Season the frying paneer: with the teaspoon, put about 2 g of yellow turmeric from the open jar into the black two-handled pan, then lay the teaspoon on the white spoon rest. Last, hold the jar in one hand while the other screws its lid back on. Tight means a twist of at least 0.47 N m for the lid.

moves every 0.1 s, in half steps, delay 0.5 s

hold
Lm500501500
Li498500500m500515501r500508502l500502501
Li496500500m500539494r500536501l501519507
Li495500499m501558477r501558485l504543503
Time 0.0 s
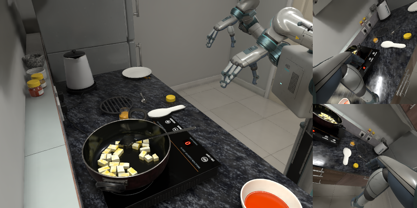C531 R575579514501600500400501498093t515490622i521603619m504605623r487605619l472601598e632568587 L570587428500600500600500502093t515510622i521397619m504395623r487394619l472398598e643564359

Lm502552466r503561465l509561482
Lm502531470r504540462l509549468
Lr503517471
Lm501503493l503508483
hold
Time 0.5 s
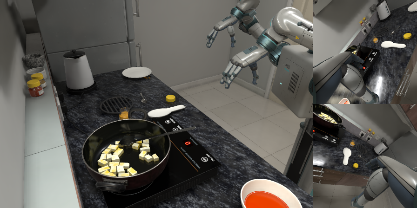C531 R575579514501600500400501498093t515490622i521603619m504605623r487605619l472601598e632568587 L570587428500600500600500502086t515510622i519397619m504421622r487416622l472409603e643564359

Rm500499500 Lr500501497
Ri498500500m500485501r500493502l500498501 Ll501500498
Ri496500500m500461494r500464501l501481507 Ll501500499
Ri495500500m501442477r501442485l504457503
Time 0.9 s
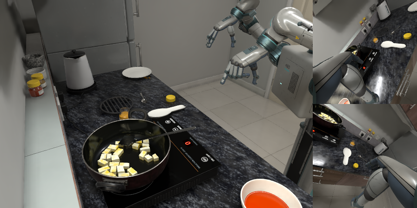C531 R575579514501600500400501498093t515490622i521603619m504605623r487605619l472601598e632568587 L570587428500600500600500502065t515510622i516397619m506463589r491468582l481466575e643564359

Rm502448466r503438464l509439482
Rm502469470r504460461l509451468
Ri499500500r503483471l507473470
Rm501497493l503492483
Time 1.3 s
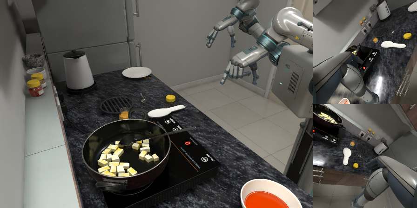C531 R575579514501600500400501498091t515490622i519603619m504589624r487595622l472597601e632568587 L570587428500600500600500502065t515510622i516397619m506463587r491469579l481468571e643564359

Rt500501500i500499500 Lt500499500i500501500
R496504500t500512500i499489503r500499497l501499497 L500500498500498500500t500488500i499511503
R488508500 L500500494502496500500t500488500
R472516501t500511500l501500499 L500502486502490502500t500489500e498516492
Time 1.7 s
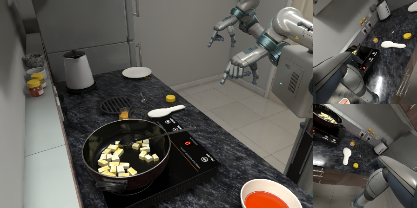C531 R575579514501600500400501498066t515490622i516603619m506538591r491534587l480536582e632568587 L570587428500600500600500502065t515510622i516397619m506463587r491469578l482468571e643564359

R454526501498500502500t500512500i500490502 L497504476504482504500t500488500i500509502e502522488
R438538501t500511500i500489502 L497506468506476504500t500489500i500511502e506524488
R428546504498500502500t500510500i500488501 L497504462508472504500t500490500i500511501e506528486
R420550504498498504500t500507500i500487501 L499506458508468504500t500493500i500512501e508528486
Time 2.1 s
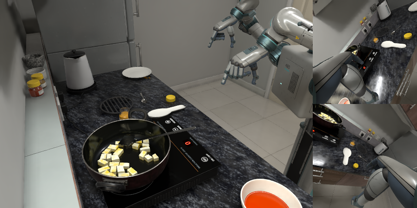C531 R575579514501600500400501498056t515496622i515598620m506537587r491531579l481532571e632568587 L570587427500600500600500503056t515504622i515402620m506463587r491469578l482468571e643564359

R418552504498498504500t500505500i500489500 L499506458508468506500t500495500i500512500
R418552504496500504500t500504500i500491500 L497506458508468506500t500496500i500511500
R418550504t500505500i500491500 L497504458508468506500t500495500e508522492
R416552504498500504500t500507500i500493500 L499504458508468504500t500493500i500507500e506524492
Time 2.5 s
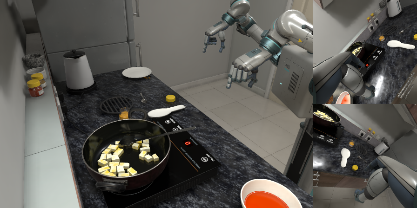C531 R562587514500600499400500498034t515511622i515583623m506537587r491531578l482532571e628571586 L570588421497600505598502520034t515489622i515416623m507463587r491469578l482468571e644570356

R416552502498498504500t500508500i500495500 L499506458506468504500t500492500i500506500
R418550502496498504500t500508500i500497500 L497506458506468506500t500492500
R416552504496500506500t500503499i501495499 L499506458508466506500t500497499i500505499
R416552504t501513496i502484497m500498497r500499497l501500498 L499506458508466504500t501487496i502515497m500501497r500501497l501500498
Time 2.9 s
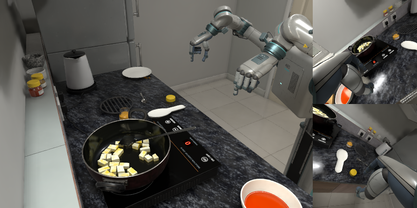C531 R544599515498600497400498498021t515517622i515571623m506537587r491531578l482532571e622574584 L569589412491599510590504544021t515483622i515429623m507463587r491469578l482468571e647575353

R416552502498500504500t500505499i500496500m500499500r500500499l501500500 L499506458508468504500t500495499i500504500m500500499r500500499l501500500
R416550502498498504500t501515496i502488497m500499497r500500497l501500498 L497504458508468506500t501485496i502513497m500501497r500501497l501500498
R416552502496498504500t499498502i498510502m500501501r500501501l500500501e457530467 L497506458508468506500t499502502i498491502m500500502r500500501l500500501
R418550502496500504500e459534465 L499506462506472504500
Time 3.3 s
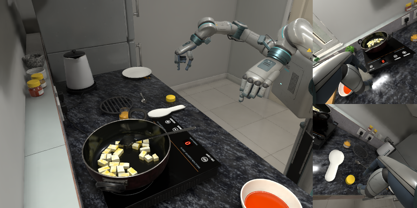C531 R528608515497600495400496496011t515525622i515565623m506537587r491531578l482532571e616577581 L569590404485598513578504562011t515475622i515435623m507463587r491469578l482468571e648578352

R416554504498500504500i498511502 L499504468506474504500i498489502
R418550504498500506500 L500504478504482502500
R416552502i500501500 L500502484502488502500
R424546502498500504500 L500500492
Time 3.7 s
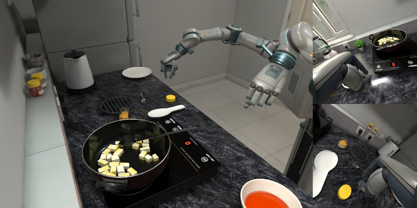C531 R510620516495600494400494496000t516536620i517554621m507535585r491531576l482532569e607580575 L568591395478596515561502579000t516464620i517446620m507464585r491469577l482468569e650582351

R436538501498500504500 L500500496500498500500
R452528503498500504500 L500500500
R470518501
R484508500498500502500
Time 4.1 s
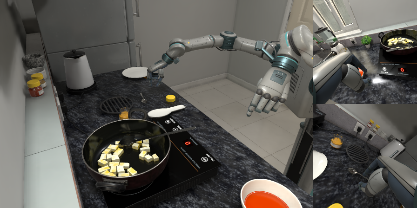C531 R493631517492599492400492496005t515530622i515565623m507536586r491532578l481532570e598587566 L568592389473595514547500588005t515469622i515435623m507464587r491469578l481468570e651584351

hold
hold
hold
hold
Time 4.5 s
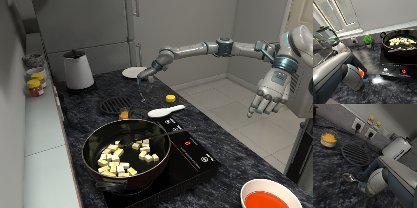C531 R480639517491599491401491496006t515530622i515565622m507536586r491532578l481532570e591593554 L568592388473595514545500589005t515470622i515435623m507464587r491469578l481468570e651584350

R500502500
R500506500
R500514502500498500500
R498520504
R498522504500498500500
R500524502500496500500
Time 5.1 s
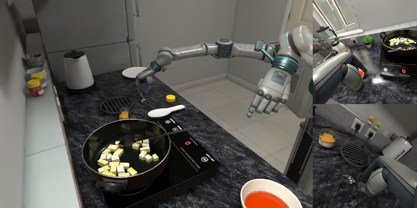C531 R479640517490599491401490495006t515530622i515565622m507536586r491532578l481532570e590594552 L568592388473595514546500589005t515470622i515435623m507464587r491469578l481468570e651584351

R500520502
R500516502
R500512500
R500510500
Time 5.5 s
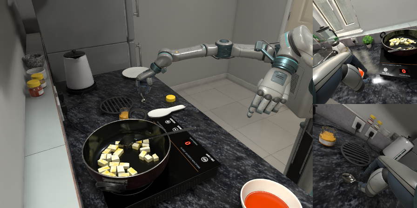C531 R479642518490599491401490495006t515530622i515565622m507536586r491532578l481532570e590595552 L568592388473595514546500589005t515470622i515435623m507464587r491469578l481468570e651584351

hold
R500502500
hold
hold
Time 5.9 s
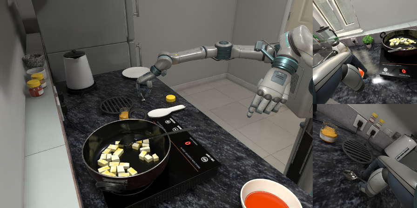C531 R479647518490599490401490493006t515530622i515565622m507536586r491532578l481532570e590597552 L568592388473595514546500589005t515470622i515435623m507464587r491469578l481468570e651584351

R500504500
R500506500
hold
hold
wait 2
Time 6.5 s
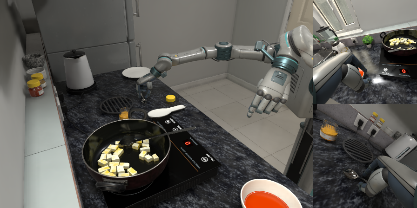C531 R479648518490599490401490493006t515530622i515565622m507536586r491532578l481532570e590598552 L568592388473595514546500589005t515470622i515435623m507464587r491469578l481468570e651584351

R498502500t500505500i500499500
hold
Rt500505500
Rt500504500i500497500
Rt500504500i500496499
Rt500504500i501496499
R500500500t500504500i501497500
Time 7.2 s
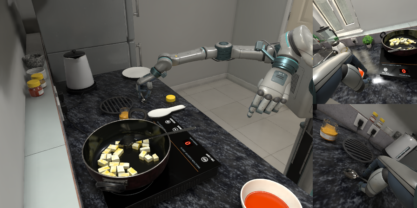C531 R479648518491599490401490493003t515532622i515565623m507536586r491532578l481532570e590598551 L568592388473595514546500589005t515470622i515435623m507464587r491469578l481468570e651584350

Rt500504500i500503501
Rt500504500i499504501
Rt500505500i500497500
Ri500496499
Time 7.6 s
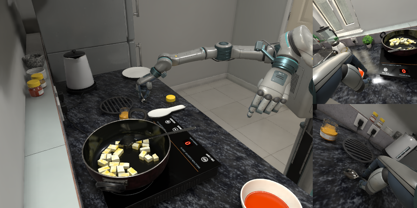C531 R479648518491599490401490493000t515537622i516562622m507536586r491532578l481532570e590598551 L568592388473595514546500589005t515470622i515435623m507464587r491469578l481468570e651584350

Ri501495499
Ri501495499
Rt500504498i500499500
Rt500509496i500495499m500498498r500499498l501500499
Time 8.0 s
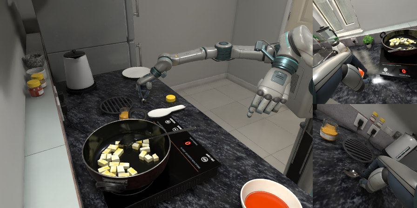C531 R479648518490599490401490493000t515540623i516563622m506537587r491532578l481532570e590598552 L568592388473595514546500589005t515470622i515435623m507464587r491469578l481468570e651584351

Rt501513495i501492498m500498496r500499496l502499496
Rt500512495m500498496
Ri501492498m500498496r500499496l502500496
Rm500498496r500499496l502500496
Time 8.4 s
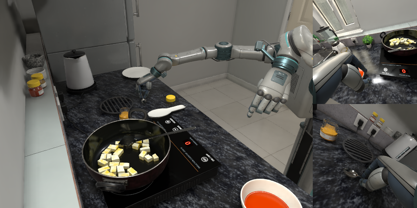C531 R479648518490599490401490493000t515540623i517558622m506537587r491532578l481532570e590598552 L568592388473595514546500589005t515470622i515435623m507464587r491469578l481468570e651584351

Rm500498496r500499496l501500496
Rt501512496m500498496r500499496l501499496
Rm500498496r500499496l501499496
R502500498m500499496r500499496
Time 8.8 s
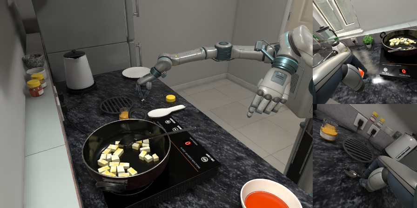C531 R479648518490599490401490493000t516541623i517557621m506537585r492531575l482531567e590598552 L568592388473595514546500589005t515470622i515435623m507464587r491469578l481468570e651584351

R504498498500502500500m501499496r500499496l500500498
R508496494500508500500m501499496r500499496l500501498
R512494490500514500500
R520494484500520500500m500499496r500500497l500501499
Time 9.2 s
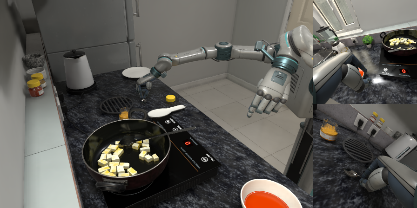C531 R479648518490599490401490493000t515541622i517557621m506536582r492530571l483531562e590598552 L568592388473595514546500589005t515470622i515435623m507464587r491469578l481468570e651584351

R526494479500526500500
R528496477500532500500
R528496477500534500500m500499496r500501497
R524498479500530500500e498492494
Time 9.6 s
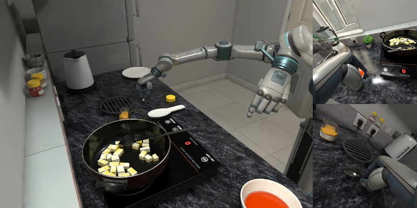C531 R480648518490599491401490496000t515542623i517557621m507536580r492528567l483530558e590597553 L568592388473595514546500589005t515470622i515435623m507464587r491469578l481468570e651584351

R520498482500524500500e498492492
R516500488500516498500m500499497e498490492
R510498494500510498500e498494494
hold
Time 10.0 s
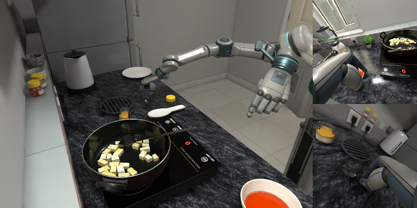C531 R485647514488599493402489514000t515542623i517557621m506536577r492528565l483531557e591593555 L568592388473595514546500589005t515470622i515435623m507464587r491469578l481468570e651584351

Rt502510496m501499497
hold
hold
R502496496502502502500t501509496m500499498
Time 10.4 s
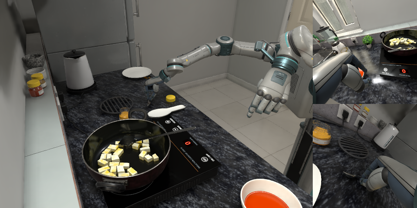C531 R489646510487599495406490533000t515543622i517557621m506535574r492529564l483531557e591591553 L568592388473595514546500589005t515470622i515435623m507464587r491469578l481468570e651584351

R506492494502504506500
R512486490502508510500
R518480486502510512500
R526472477502516514500
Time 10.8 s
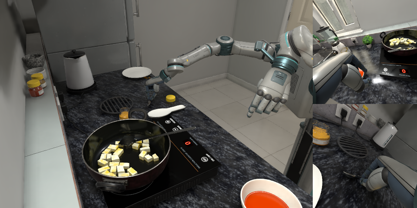C531 R489646510487599495406490534000t516543622i517557621m507534572r492529564l483531557e591591553 L568592388473595514546500589005t515470622i515435623m507464587r491469578l481468570e651584351

R531470469502522514500
R539474459502526508500
R543480455502530504500
R545484453500532502500
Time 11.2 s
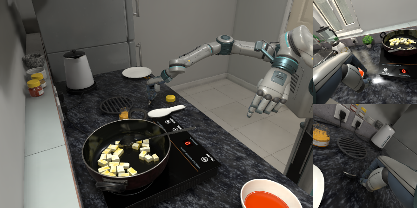C531 R491645509483599497408486537000t515543622i517557621m507533571r492529564l483531557e591589554 L568592388473595514546500589005t515470622i515435623m507464587r491469578l481468570e651584351

R547490451500534500500
R547496449500536498500
R547500449500534498500
R547502449500534498500
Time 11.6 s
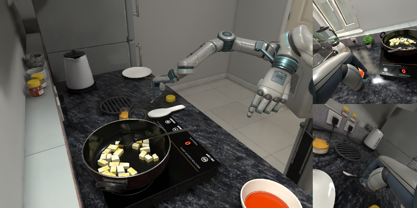C531 R498638501474597502418477552000t515543622i517557621m507533571r492529564l483531557e591582549 L568592388473595514546500589005t515470622i515435623m507464587r491469578l481468570e651584351

R547502449500534498500
R547500449500534498500
R547502451502534498500
R547504451502534498500
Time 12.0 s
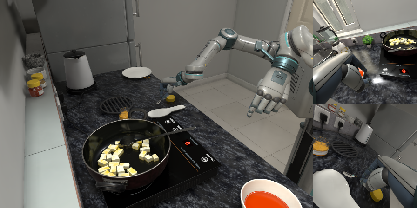C531 R508636491474596509434476571000t515543622i517557621m507533571r492529564l483531557e589577535 L568592388473595514546500589005t515470622i515435623m507464587r491469578l481468570e651584351

R545508453500532498500
R541512457500530498500
R539516459500530500500
R539520461500530500500
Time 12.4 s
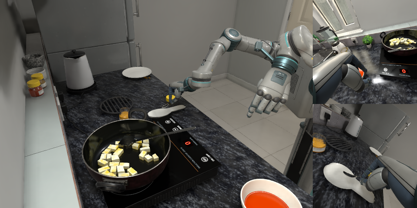C531 R517636482477596514451476584000t515543622i517557621m507533571r492529564l483531557e588575523 L568592388473595514545500589005t515470622i515435623m507464587r491469578l481468570e651584351

R537522461500528500500t502508497i501492498
R531522467500522498500
R525522473500518498500
R518520482500514500500
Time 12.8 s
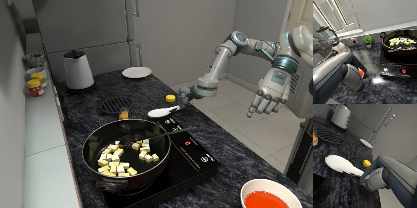C531 R528638471483596520476476594000t515543622i517557621m507533571r492529564l483531557e591577504 L568592388473595514545500589005t515470622i515435623m507464587r491469578l481468570e651584351

R512516488500508500500e502524486
R506510494500504500500
R504508496498504500500
hold
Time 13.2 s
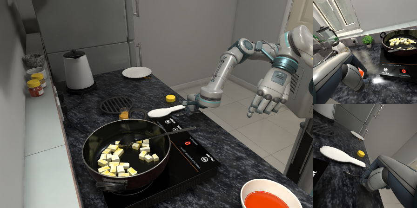C531 R535642464486596523492476597000t516543622i517557621m507533571r492529564l483531557e594581495 L568592388473595514546500589005t515470622i515435623m507464587r491469578l481468570e651584351

R500502500500500500500
R500500500
hold
hold
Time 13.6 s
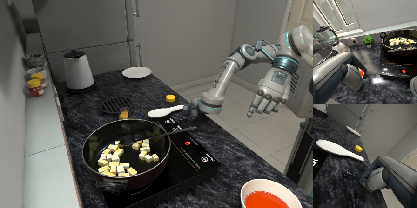C531 R538646461488596524500476597000t516543622i517557621m507533571r492529564l483531557e595586490 L568592388473595514546500589005t515470622i515435623m507464587r491469578l481468570e651584351

R500502500
R500504500
R500506500
R500506500t501506498i501494498r500500499
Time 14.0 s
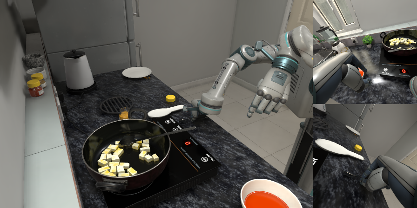C531 R538646461488596524501476597000t516543622i517557621m507533571r492529564l483531557e595586490 L568592388473595514546500589005t515470622i515435623m507464587r491469578l481468570e651584351

Rt500502499i500498499
Rt500499500i500501500m500500501r499500500l499500500
Rt500497500i500502501m500500501r499500500l499500500
Rt500495500i499504501m500500499r500500499l501500500
Rt500487500i499509502m500500506r500501506l501500502
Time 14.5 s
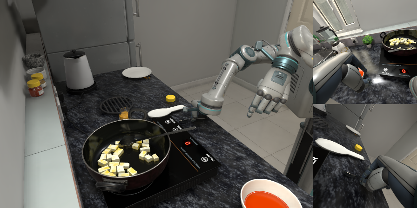C531 R538647461488596524501476597000t516543622i517557621m507533571r492529564l483531557e595587490 L568592388473595514546500589005t515470622i515435623m507464587r491469578l481468570e651584350

Rt500489500i499506501m500502511l501500506
Rl500500508
Rm499502508r499501508l500500510
Rt499497500m499501506r500501503l500501505
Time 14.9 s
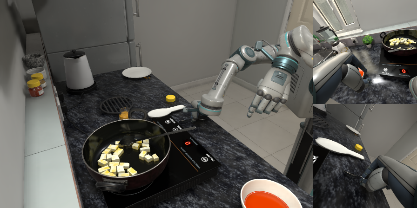C531 R538647461488596524501476597000t516541622i516559622m507533572r492529564l482531556e595587490 L568592388473595514546500589005t515470622i515435623m507464587r491469578l481468570e651584350

Rr500501503
R500500500t499497500m500501502r500501503l500501502
R500498500m500501501
Rl500501502
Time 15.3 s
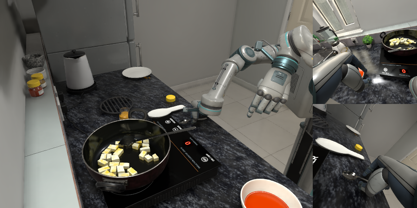C531 R538647461488596524501476597004t516531622i515566623m507535581r492530570l483531561e595587490 L568592388473595514546500589005t515470622i515435623m507464587r491469578l481468570e651584350

R500498500t500500501l500501503
R500498500t500501500
hold
Rt500501500
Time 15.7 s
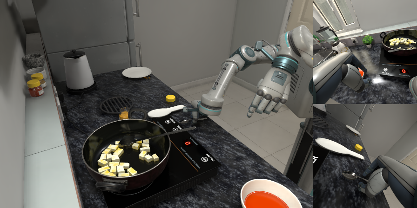C531 R538647461488596524501476597008t515528622i515566623m506536586r492531577l482532567e595587490 L568592388473595514546500589005t515470622i515435623m507464587r491469578l481468570e651584350

Rl500500501
hold
hold
R500496500t500496500i500504500
R500492500
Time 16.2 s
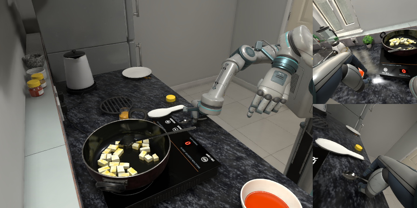C531 R538646461488596524501476597007t515529622i515566623m506536587r492532578l482532570e595587490 L568592388473595514546500589005t515470622i515435623m507464587r491469578l481468570e651584350

R500486500
R498480502500498500500t500496500i500504500
R496468504500492500500t500485500i500515500
R494462506500488500500t500476500i500524498
R494460508500486500500i500520498
R494466508500486500500
